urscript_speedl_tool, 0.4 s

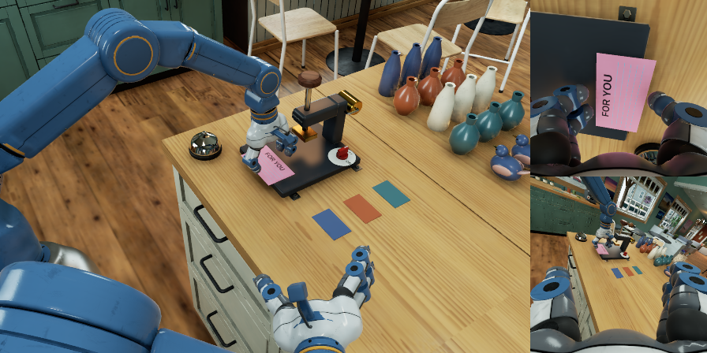R 76 541 380, 3 14 99, 95 -32 2, 115, tips 0 -72 116, 15 70 117, -15 70 117. L 27 746 867, 13 99 0, -73 10 -67, 68, tips 0 46 114, 15 -44 116, -15 -44 116. Camera 804, 1 68 73, 100 -2 0

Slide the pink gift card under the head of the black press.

speedl(in_tool([0.000, 0.000, 0.000, 0.00, 0.00, 0.00]), a=5) # right
rq_move(0) # right
set_thumb([0.000, 0.000, 0.000]) # right
set_index([0.000, 0.000, 0.000]) # right
set_middle([0.000, 0.000, 0.000]) # right
speedl(in_tool([-0.014, 0.026, -0.025, 0.49, 0.43, -0.81]), a=5) # left
rq_move(105) # left
set_thumb([0.000, 0.000, 0.000]) # left
set_index([0.000, 0.000, 0.000]) # left
set_middle([0.000, 0.000, 0.000]) # left
